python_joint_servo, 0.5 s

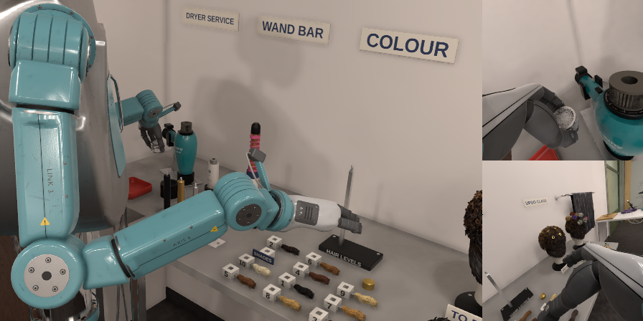R joints -5 21 9 119 36 -48 54, 478 -265 1037, 48 69 -55, 83 -55 4, 96, tips 15 -12 123, 21 106 124, 4 106 125. L joints -13 12 28 111 -19 -82 97, 278 557 892, 34 13 -93, 37 -93 0, 39, tips 15 -19 124, 21 -72 125, 3 -72 125. Torso joints 428. Base. Camera 98 -969 1447, 28 89 -36, 96 -28 5
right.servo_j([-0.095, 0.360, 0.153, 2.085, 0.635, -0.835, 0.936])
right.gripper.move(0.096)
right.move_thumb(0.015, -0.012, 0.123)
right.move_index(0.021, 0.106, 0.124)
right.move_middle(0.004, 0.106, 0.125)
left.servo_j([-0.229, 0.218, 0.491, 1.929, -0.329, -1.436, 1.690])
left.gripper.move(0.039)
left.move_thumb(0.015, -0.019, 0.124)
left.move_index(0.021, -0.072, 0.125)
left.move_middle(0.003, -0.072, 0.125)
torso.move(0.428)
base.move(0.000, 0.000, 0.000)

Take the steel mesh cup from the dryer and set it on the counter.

right.servo_j([-0.095, 0.359, 0.152, 2.085, 0.634, -0.834, 0.935])
left.servo_j([-0.206, 0.204, 0.415, 1.601, -0.425, -1.204, 1.918])
left.gripper.move(0.024)
left.move_thumb(0.016, -0.034, 0.121)
left.move_index(0.020, -0.062, 0.123)
left.move_middle(0.004, -0.066, 0.124)
